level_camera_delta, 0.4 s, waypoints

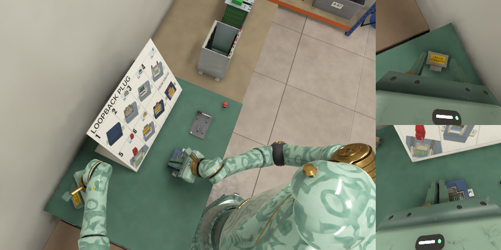R 33 1031 251, -68 68 28, 38 1 92, 6. L -313 1035 116, -51 82 -26, -49 -2 87, 57. Base. Camera 1075, 8 93 37, 100 -9 0

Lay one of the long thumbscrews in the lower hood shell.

R500501500500500500520 L500500500500500500499 B500500500
